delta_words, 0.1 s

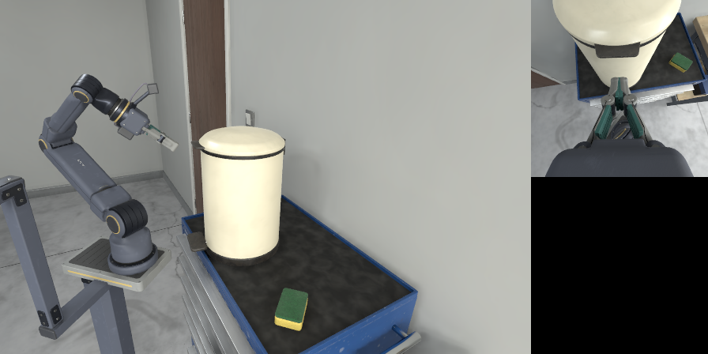R -244 230 778, 71 64 29, 38 0 -92, 0. Camera 589, 1 38 93, 100 -3 0

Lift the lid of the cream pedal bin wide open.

R right 12 down 9 away 5 tipaway 0
